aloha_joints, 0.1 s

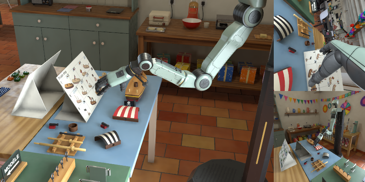R joints -41 27 92 -20 -70 -25, 661 396 192, 51 -29 -81, 59 80 8, 115, tips 19 -13 148, 27 125 149, 5 126 150, -16 126 145. Torso joints 634. Base. Camera -132 1693 963, 39 -80 -45, -89 -45 1
[-0.720, 0.480, 1.602, -0.344, -1.214, -0.432, 1.00, 0.019, -0.013, 0.148, 0.027, 0.125, 0.149, 0.005, 0.126, 0.150, -0.016, 0.126, 0.145, 0.634, 0.000, 0.000, 0.000]

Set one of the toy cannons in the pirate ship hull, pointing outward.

[-0.797, 0.427, 1.556, -0.364, -1.062, -0.551, 1.00, 0.019, -0.013, 0.148, 0.027, 0.125, 0.149, 0.005, 0.126, 0.150, -0.016, 0.126, 0.145, 0.634, 0.000, 0.000, 0.000]
